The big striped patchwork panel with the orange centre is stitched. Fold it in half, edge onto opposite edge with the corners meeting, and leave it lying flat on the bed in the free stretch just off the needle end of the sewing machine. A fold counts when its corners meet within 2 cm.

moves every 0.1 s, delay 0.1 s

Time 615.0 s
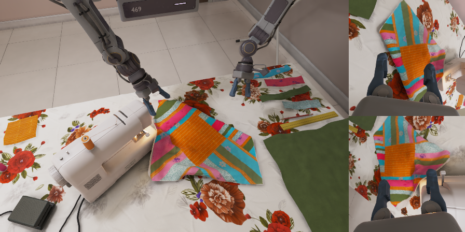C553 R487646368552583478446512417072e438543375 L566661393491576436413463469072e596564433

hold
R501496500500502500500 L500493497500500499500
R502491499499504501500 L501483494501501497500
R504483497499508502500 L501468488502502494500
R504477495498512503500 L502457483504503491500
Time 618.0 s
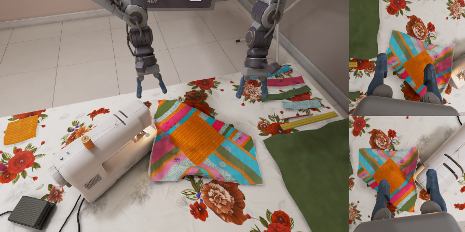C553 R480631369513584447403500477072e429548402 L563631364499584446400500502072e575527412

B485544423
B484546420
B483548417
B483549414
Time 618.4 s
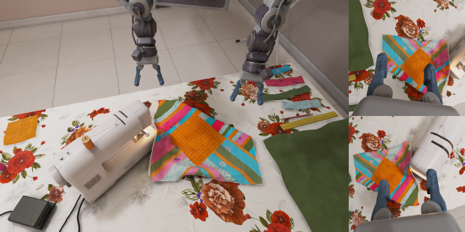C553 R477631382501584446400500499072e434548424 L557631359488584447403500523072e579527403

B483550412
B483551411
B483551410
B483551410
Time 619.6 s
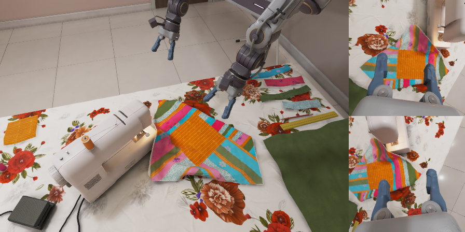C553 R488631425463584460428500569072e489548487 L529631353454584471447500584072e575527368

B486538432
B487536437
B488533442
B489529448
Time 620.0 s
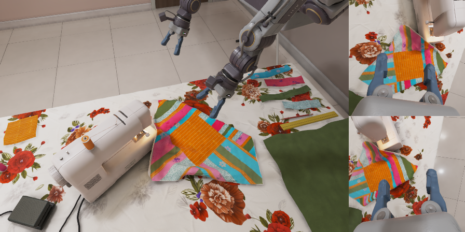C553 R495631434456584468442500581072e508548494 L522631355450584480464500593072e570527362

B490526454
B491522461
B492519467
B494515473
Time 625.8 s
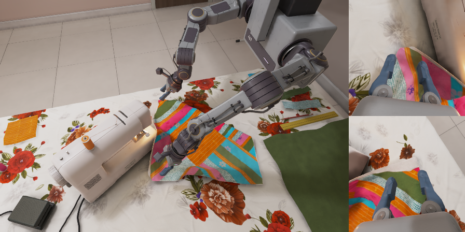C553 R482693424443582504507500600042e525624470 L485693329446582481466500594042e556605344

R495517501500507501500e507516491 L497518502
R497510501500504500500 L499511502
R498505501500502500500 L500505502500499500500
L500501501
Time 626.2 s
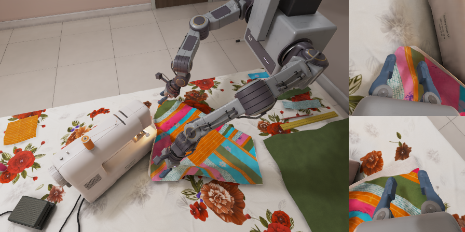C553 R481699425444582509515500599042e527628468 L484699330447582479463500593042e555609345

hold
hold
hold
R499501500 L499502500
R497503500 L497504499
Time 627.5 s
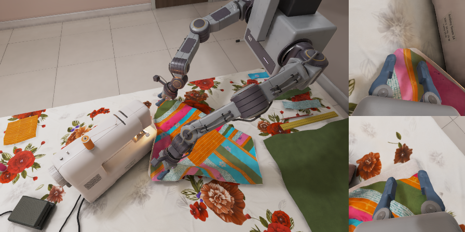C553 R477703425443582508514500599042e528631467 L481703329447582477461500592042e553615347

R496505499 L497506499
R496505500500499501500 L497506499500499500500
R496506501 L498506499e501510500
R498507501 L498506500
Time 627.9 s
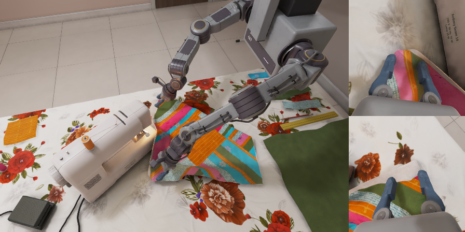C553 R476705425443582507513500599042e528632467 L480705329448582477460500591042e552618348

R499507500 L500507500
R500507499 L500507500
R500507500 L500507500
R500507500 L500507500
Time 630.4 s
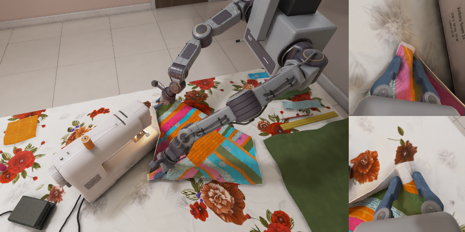C553 R475709423443582507513500599020e531635464 L479709330447581476459500591018e552623350

R500502495500500500491 L499503506500500499492
R501502495500500500493 L499503506500500500495
R501502495 L500503506
L500503505
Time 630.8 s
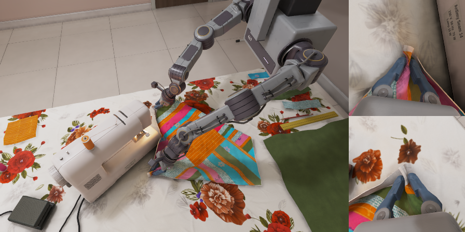C553 R475709421443582507513500599004e533635460 L478709332447582476459501591003e551623351

R501502498
L500503504
hold
hold
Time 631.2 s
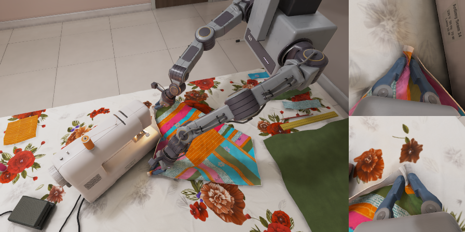C553 R475709420443582507513500599004e534635459 L478709333447581476459501591003e551623351

hold
R501496500500495500500 L502497503501502499500
R501488501500489499500e484494523 L503489504501503499500
R500476502500483500495 L504477504501505499500
R500465503500479500500 L504465504501506500500
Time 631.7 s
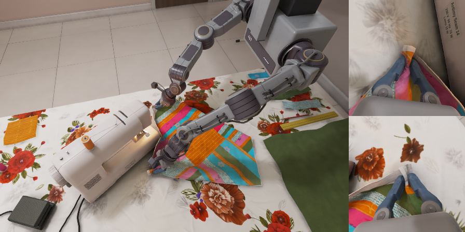C553 R476708420443582505508500600004e532634462 L478708333447582477461500592003e551622351

R501453504499477500500 L507453504501507500500
R503445506499476500500 L511444506500507501500
R504438509499477501500 L515437509500507501500
R504434510500479502500 L517434511500507502500
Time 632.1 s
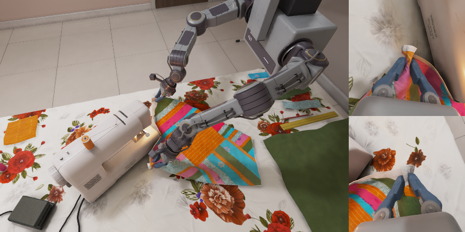C553 R476694421443582489483501598003e523625478 L481694335446582481467500595003e555608344

R504432511500481502500 L517432511499506502500
R503431511499484503500 L517432511499505503500
R502432511499487503500 L517432510499504503500e533457493
R501432512499490503500 L516432511499503503500
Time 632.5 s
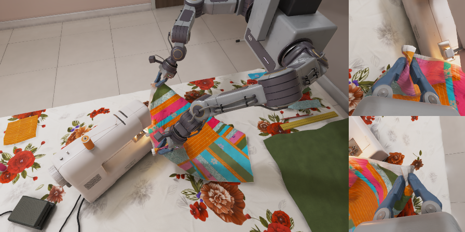C553 R478668425445580474458501591003e521609494 L487669339441580485475500597003e568587337

R500431512498493503500 L515432510499502503500
R499431512498496504500 L514432510499501504500
R497431511497499505500 L512432509499501505500
R496431510497500505500e513461510 L509432508499501506500
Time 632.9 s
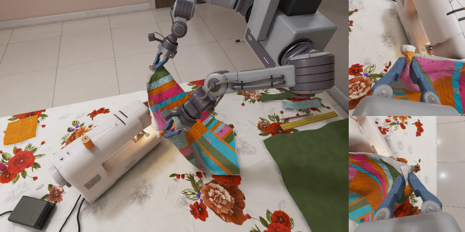C553 R478645429444577468451501587003e523597501 L492645343437577486477500597003e580576337

R493432509497501506500e516457508 L506432506499500506500
R491432507497501506500e517459504 L502433506499500507500
R489434505497502506500 L498434504498500507500
R489436502497501506500 L495436502498500506500
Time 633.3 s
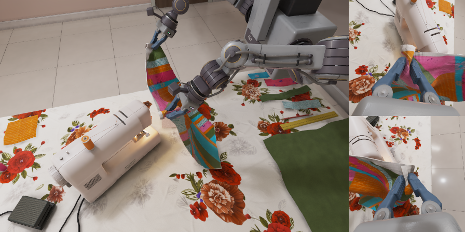C553 R476625432440572466452500588003e527587503 L494625345433572485478499598003e587570338

R490441500497501506500 L493440500498500506500
R491447499497501506500e516474493 L492445499499500505500e503492509
R495454499e518474493 L495453499499500504500e501497504
R500460500498500503500e518475494 L500460499499500503500e500499501
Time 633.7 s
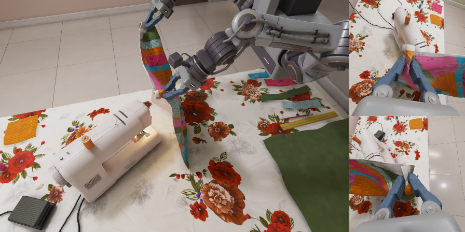C553 R472602432434566465453500588003e534575500 L492602345427566484478500598003e590565343

R504466501e515481496 L504468500e501499500
R507473502e512485498 L507473501e502500500
R509479502500499501500e510488499 L508479502e502500499
R510484502e510490501 L509484502e503500499
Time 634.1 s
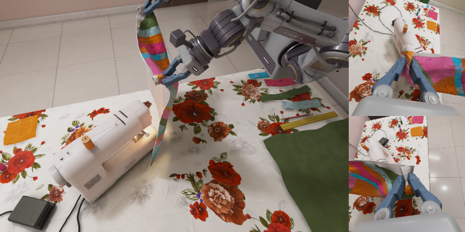C553 R473592433433565464453501588003e537570499 L493592345426565483478500598003e590565343

R511490502e509492504 L510490502e505501497
R511496503500499499500e508494505 L511496503e506502495
R512503503 L512502503500500499500
R512508503501499498500 L513508503
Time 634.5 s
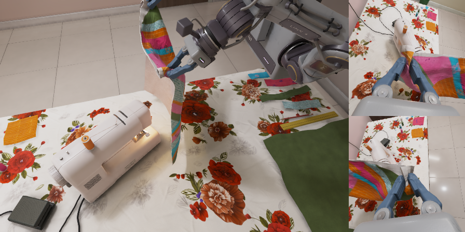C553 R477588434433564463452501588003e541567501 L497588346426565483478500598003e592565341

R513513503502499498500 L513513503501500498500
R513516503502499497500 L514516503501500497500
R515518504e504499511 L515518503501500497500
R517520504501499497500e504499512 L517520504501500497500
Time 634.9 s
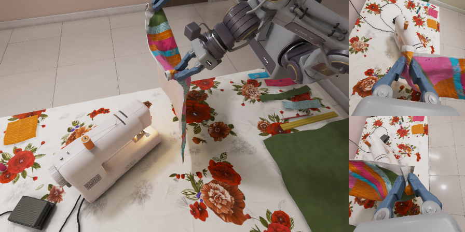C553 R482592435435566463451500587003e541567504 L502592347427566484478500598003e595567339

R521521505502498496500 L520522505501500496500
R524523505503498495500 L523523505501500495500
R527524506503497494500 L527524506501500493500
R531527507504497493500 L531527507502500492500
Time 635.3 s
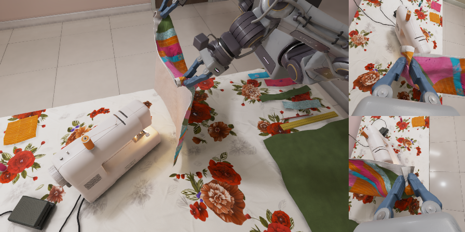C553 R489599436438570464450500586003e542567509 L509599349430570484478500598003e599570335

R533531508506497490500e504499509 L533531508503500488500
R533536508508497487500e504497504 L533536507504500485500
R532540508510497484500 L532540507504500482500
R530545508511497483500 L531545507504500481500
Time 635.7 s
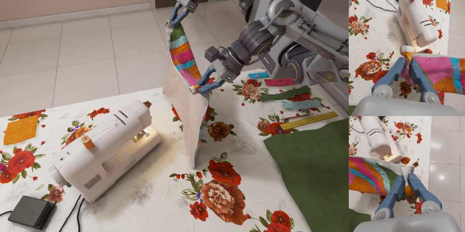C553 R499608438446577466447500585003e543567511 L518608351438577486478500598003e601572333

R531551508511496484500 L531551508504500481500
R531557508509496486500 L532557507504500483500
R531561508507496489500 L531561507503500486500
R530563507506496491500 L530563507503500489500
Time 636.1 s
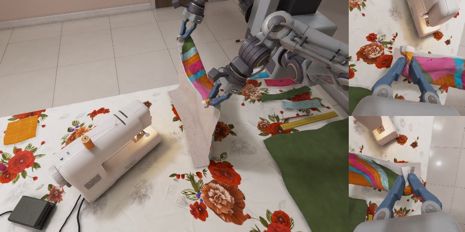C553 R509625441462589474444500583003e540569510 L529625353456589490478500597003e601575330

R528565507505496493500 L528565507502501492500
R525562506504497494500e479525491 L526562506502500494500
R519548504 L519548505
R512530502501498498500 L512530503501500498500
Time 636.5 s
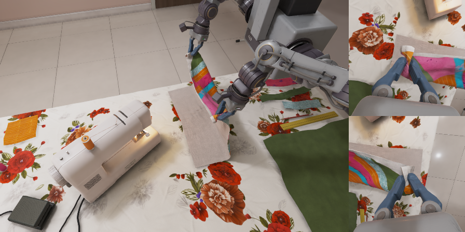C553 R520650444472594479440500580003e532578507 L540650356466594492478500598003e599584325

R506518501 L506518502
R503514501 L504514501
R503513501e493511498 L503513501500500499500
R504513501 L503513501e496509496
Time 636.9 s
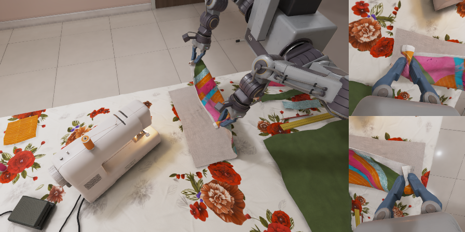C553 R522657444474594479439500579003e530581506 L542657356467594493478500598003e598587324

R504513501 L503513500e496511496
R504513501 L502514504500502499500e492522492
R504513501500499499500 L502514506501503499500e490538489
R503516501 L503516501501500500500e492552488
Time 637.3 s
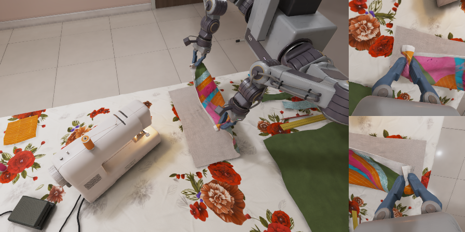C553 R523661444473594479439500579003e529584505 L543661357468594493478500598003e597590323

R500532501 L502531497500498500500e495544490
R497550499 L499549494e494531495
R488561496500502501500 L488560495499499501500
R476560494499504502500 L476561495500499502500
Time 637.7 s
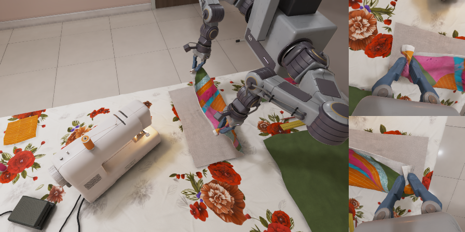C553 R524674444475595480439501579003e524594501 L543674357469595493478500598003e592606320

R463551492498509503500 L464552492499496504500
R457541491497514504500 L458541490499492505500e470517508
R459528492497516505500 L461527490498490505500e473514510
R468517494498514504500 L469517492499490505500
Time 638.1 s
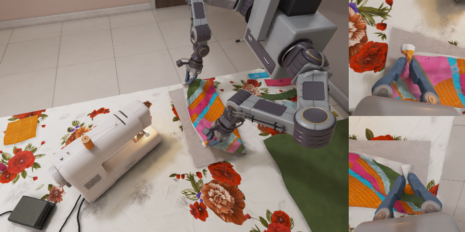C553 R512691441470594481448500585003e521606497 L532691354466594490472500596003e582612323

R481508497499509503500 L481509496499493503500
R491503499499505502500 L491504498500496502500
L497500500
hold
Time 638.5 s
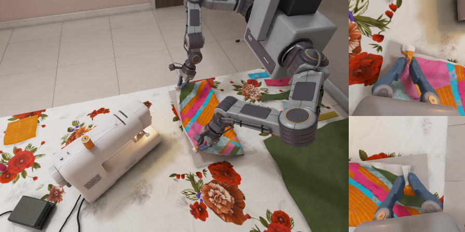C553 R505694440465592483457500590003e521608495 L525694352464592487465500594003e579613324

hold
hold
hold
R501501500500503501500 L501502499499498502500
R501503500499507503500 L503503499498495504500
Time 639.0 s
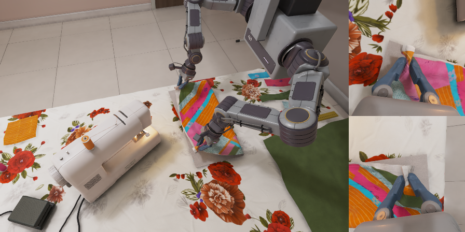C553 R505694440464592483458500591003e521608495 L525694352463592486464500593003e579613324

R502506499498512505500e498513491 L506506498497491506500
R502509499498515507500e500536497 L508508498496489507500
R502512498498516508500e504563504 L508511498496488507500
R499514500498516508500e511577508 L506514497496488507500
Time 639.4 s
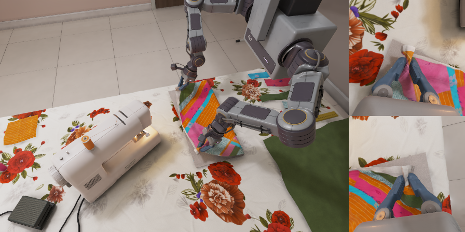C553 R506697440456589487473500596003e521618494 L528697352459588478454500589003e578616324

R494519501499514507500e513564504 L501519496497490506500
R489523500499511506500 L495522494497492505500
R486523497 L489522494
R485520496500503502500 L487520494
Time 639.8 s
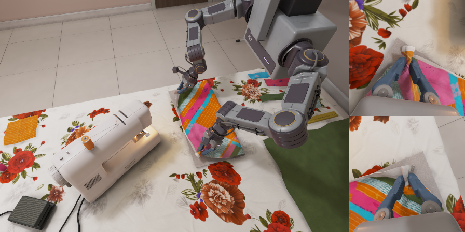C553 R503704439449585493486500599003e524635495 L527704350456585471445500583003e575620327

R486516496500501501500 L487516496
R489512497 L490512497
R493508498 L493506499
L497503499
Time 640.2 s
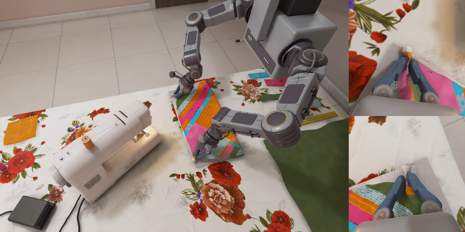C553 R499708438448585494487500599003e525636494 L523708349456585470445501583003e573622328

hold
hold
hold
R500501501500500500512 L501501499500500500512
R500502502500500500525 L501502498500500500525
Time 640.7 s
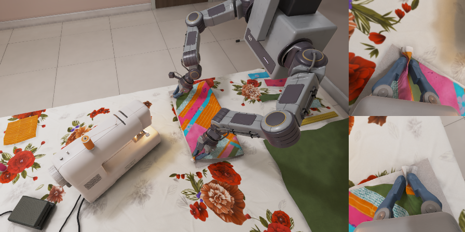C553 R499709438448585493487500599003e525636494 L523709349456585470445500583003e573622328

R500503504 L503503496
R500503506500500500534 L504502495500500500531
R500503509 L506502493
R500504511500500500532 L506503492500500500528
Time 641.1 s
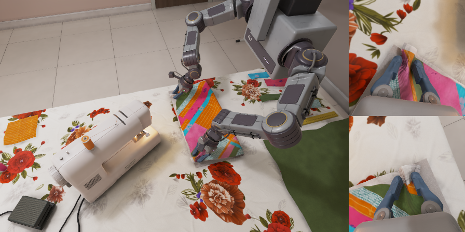C553 R498709440448585493487500599024e525636496 L523709347456585470445500583028e575622327

R500504511 L507503492
R500504511500500499517 L507503492500500500513
R500502511 L506501494
R500498511500500499503 L506497495
